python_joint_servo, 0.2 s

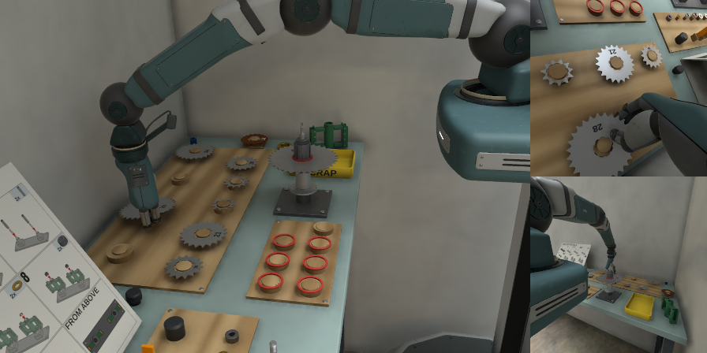R joints -14 73 48 59 -105, 705 118 28, 30 -53 -80, -38 70 -60, 4, tips 17 47 120, 24 67 126, 6 65 126. Torso joints 630. Base. Camera 248 951 533, 22 -87 -44, -97 -22 -5
arm.servo_j([-0.237, 1.269, 0.840, 1.026, -1.840])
arm.gripper.move(0.004)
arm.move_thumb(0.017, 0.047, 0.120)
arm.move_index(0.024, 0.067, 0.126)
arm.move_middle(0.006, 0.065, 0.126)
torso.move(0.630)
base.move(0.000, 0.000, 0.000)

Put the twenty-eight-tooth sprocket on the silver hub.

arm.servo_j([-0.231, 1.239, 0.851, 1.046, -1.837])
arm.gripper.move(0.000)
arm.move_thumb(0.019, 0.061, 0.113)
arm.move_index(0.024, 0.062, 0.125)
